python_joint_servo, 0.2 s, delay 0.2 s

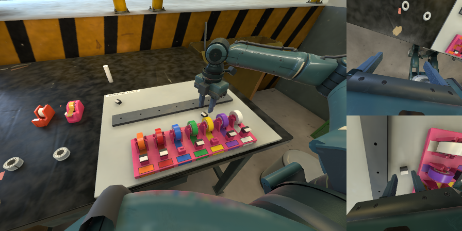R joints 91 63 -88 108 92 -93 -62, 430 -301 70, -3 0 -100, -96 -28 2, 37. L joints 12 127 19 113 -43 100 -150, 289 336 312, 0 0 -100, 0 -100 0, 110. Torso joints 266. Base. Head -22 45. Camera 105 -31 417, 66 -26 -70, -37 -93 0
right.servo_j([1.586, 1.106, -1.535, 1.879, 1.613, -1.631, -1.081])
right.gripper.move(0.037)
left.servo_j([0.203, 2.215, 0.335, 1.978, -0.754, 1.749, -2.611])
left.gripper.move(0.110)
torso.move(0.266)
base.move(0.000, 0.000, 0.000)
head.move(-0.381, 0.778)

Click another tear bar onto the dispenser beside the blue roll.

right.servo_j([1.570, 1.113, -1.539, 1.894, 1.584, -1.604, -1.034])
